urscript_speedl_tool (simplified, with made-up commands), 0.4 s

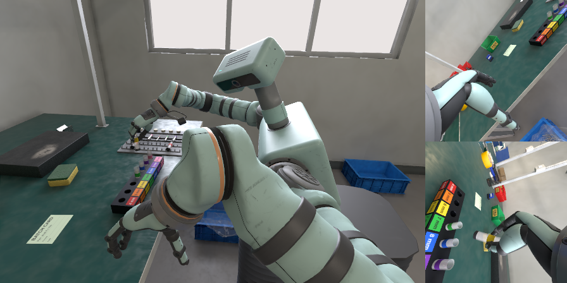R -255 338 702, -47 87 14, -61 -21 -76, 5, tips 13 26 104, 14 51 105, 6 38 53. L -87 301 235, 0 100 0, 98 0 -20, 81, tips 13 10 103, 18 -89 104, 3 -90 105. Base. Camera 494, 1 44 90, 100 -1 0

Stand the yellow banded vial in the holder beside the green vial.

right: speedl(in_tool([0.148, 0.110, 0.047, -0.08, -0.73, -0.79]), a=5)
right: rq_move(255)
right: set_thumb([0.002, 0.000, -0.002])
right: set_index([0.000, 0.000, 0.000])
right: set_middle([0.000, 0.000, 0.000])
left: speedl(in_tool([-0.001, 0.000, 0.000, 0.00, 0.00, 0.00]), a=5)
left: rq_move(0)
left: set_thumb([0.000, 0.000, 0.000])
left: set_index([0.000, 0.000, 0.000])
left: set_middle([0.000, 0.000, 0.000])
set_base([0.000, 0.000, 0.000])
